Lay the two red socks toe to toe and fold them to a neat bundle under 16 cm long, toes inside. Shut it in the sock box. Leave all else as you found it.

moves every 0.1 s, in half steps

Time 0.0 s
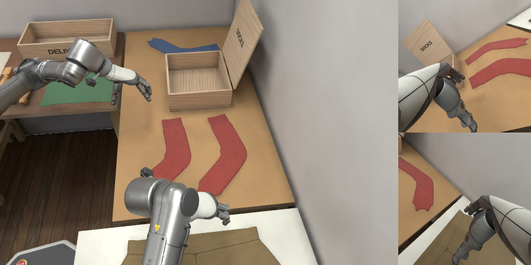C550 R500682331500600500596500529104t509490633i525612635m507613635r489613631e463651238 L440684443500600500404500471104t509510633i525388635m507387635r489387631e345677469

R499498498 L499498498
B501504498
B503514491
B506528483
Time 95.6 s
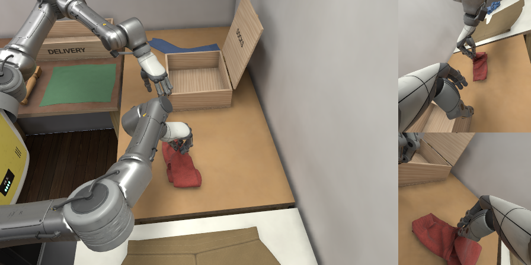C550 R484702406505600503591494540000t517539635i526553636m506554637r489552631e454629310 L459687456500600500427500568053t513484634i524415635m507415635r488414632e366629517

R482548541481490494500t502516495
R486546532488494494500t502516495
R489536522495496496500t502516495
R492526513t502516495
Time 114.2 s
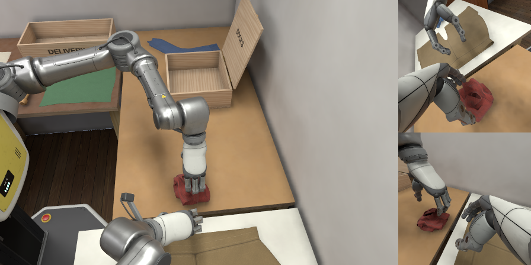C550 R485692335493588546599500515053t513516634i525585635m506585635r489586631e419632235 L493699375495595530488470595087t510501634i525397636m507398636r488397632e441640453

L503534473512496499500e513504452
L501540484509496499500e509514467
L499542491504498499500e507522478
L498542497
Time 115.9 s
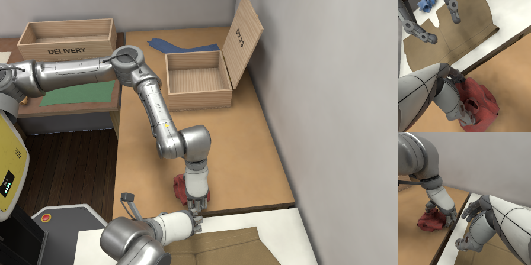C550 R485692335493588546599500515053t513516634i525585635m506585635r489586631e419632235 L494715370494593537486462591083t511499634i524400636m507400636r489399632e444646444

L498500494t502491500i500510500m500511500r500511500
L498500494502500499500t502490500i500509500m500511500r500511500
L499500496t501491500i500502500m500505500r500504500
L499500496t500497500i500503500m500504500r499504500
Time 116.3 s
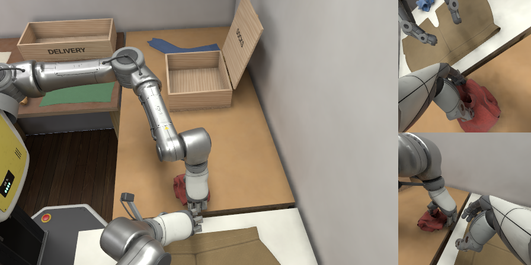C550 R485692335493588546599500515053t513516634i525585635m506585635r489586631e419632235 L495716368494592539485461591062t512488634i524409636m507411636r489410632e444646441

L498502497t500498500i500503500
L498502497497500499500t500495499i500503499m500503499r500505500
L498502497494500499500t501485498i500507499m500505498r500505500
L499502498492500498500t500499500i500501500m500499500r500499500
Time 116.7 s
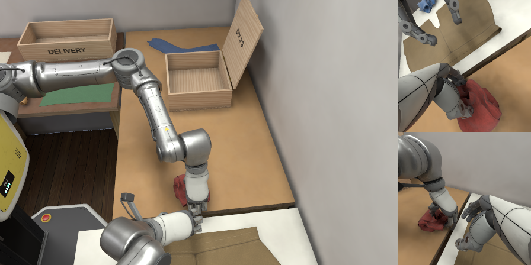C550 R485692335493588546599500515053t513516634i525585635m506585635r489586631e419632235 L495717367494593536485463592049t514479633i524415635m507415634r489415632e444647441

L497504499489500498500
L498504501486500497500t499508501m500497501
L498504501483500497500t499505500
L497506502481500496500
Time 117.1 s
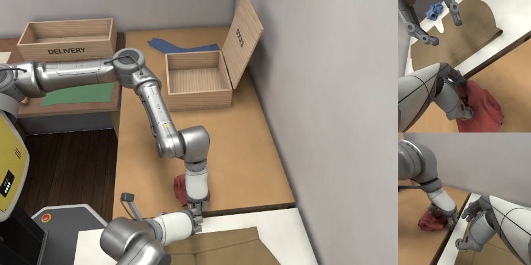C550 R485692335493588546599500515053t513516634i525585635m506585635r489586631e419632235 L495718366496596526485473595058t512487634i524413636m507412635r488411632e443650446

hold
L498500504
hold
Lt500499500
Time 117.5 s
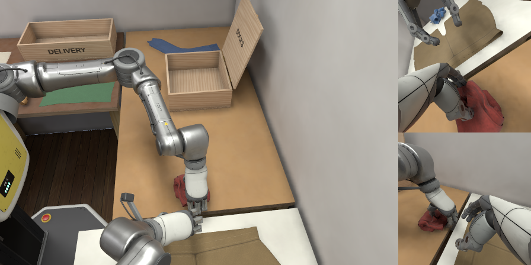C550 R485692335493588546599500515053t513516634i525585635m506585635r489586631e419632235 L495718366497597523485477596059t512488634i524413636m507412635r488411632e442652449

hold
Lt500498500i500501500m500502500r500502500
L498500504497500499500t501495500i500505500m500505500r500505500
L496500505t501495500m500505500
L497502507497500499500t501495500i500505500m500505500r500505500
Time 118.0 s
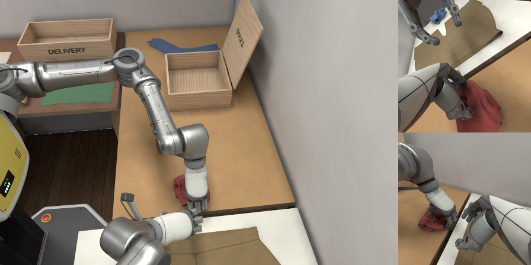C550 R485692335493588546599500515053t513516634i525585635m506585635r489586631e419632235 L495718367497597522485478596052t513484634i524417636m507416635r488415632e442652450

L497502507497500499500t501496500i500506500m500505500r500506500
L497502507497500499500t501496500i500506500m500505500r500506500
L496502508497500499500t501496500i500506500m500505500r500506500
L496502508497500499500t501496500i500506500m500505500r500506500
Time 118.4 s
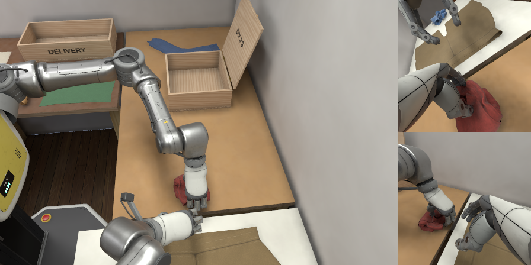C550 R485692335493588546599500515053t513516634i525585635m506585635r489586631e419632235 L495719368497598520484479597042t513481634i524424636m507422635r489422632e442653451

L497502507497500499500t501495500i500506500m500505500r500506500
Li500506500m500505500r500506500
L498502504t501495500i500506500m500505500r500506500
Lt501495500i500506500m500505500r500506499
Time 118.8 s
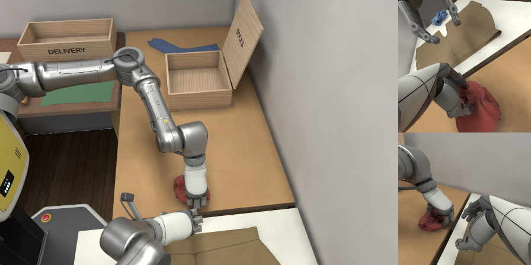C550 R485692335493588546599500515053t513516634i525585635m506585635r489586631e419632235 L495719368497598520484480597033t514478634i524431636m507428636r489430632e441653452

Lt501495500i500507500m500506500r500506499
Lt501494500i500507500m500506500r500506500
Lt501494500i500507499m500506500
Lt501493500i500508499m500506500r500505500
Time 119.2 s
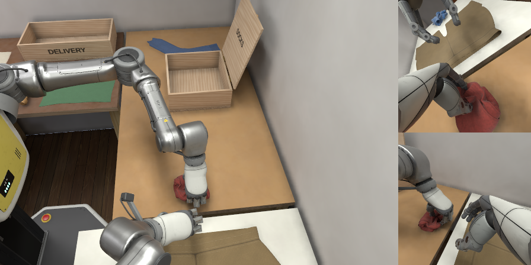C550 R485692335493588546599500515053t513516634i525585635m506585635r489586631e419632235 L495719368497598520484480597023t514476634i525439636m507435636r489437632e441653452

L497500502t500497500i500507500m500506500r500506500
L496488505i500506500m500506500r500506500e499492503
L496472508i500507498m500506499r500506500e499482506
L496448515m500507499r500506499e497474509
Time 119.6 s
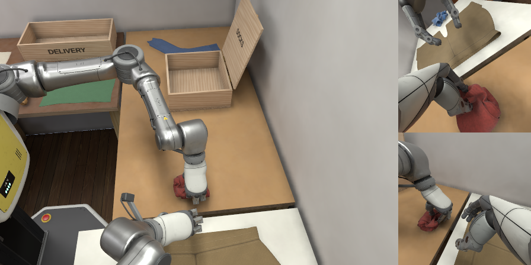C550 R486692335493588546599500515053t513516634i525585635m506585635r489586631e419632235 L494716369497598520485480597015t514475635i525446636m507442636r489443632e441651453

L495428521m500506499r500505499e493466517
L492422527497494499500t501493499i499499500m500501499e492462523
L493418532494488499500t502485497i498503499m500502498e487458531
L492420535494484499500t503477495i497508497m499504498e482464537
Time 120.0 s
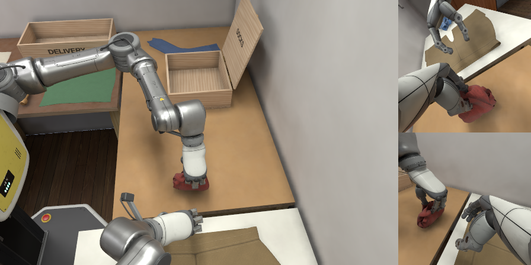C550 R485692335493588546599500515053t513516634i525585635m506585635r489586631e419632235 L493701374497598517480482596010t515472634i525446635m507445635r488448631e438642460

L492420537493480497500t503474492i497513495m499506497e476462543
L493422539492476496500t502476493m499507497e473462545
L492422537491474497500t502476492i497513494m500508496r500501500e472460541
L491426533492476498500t503476492m500509496e473466535
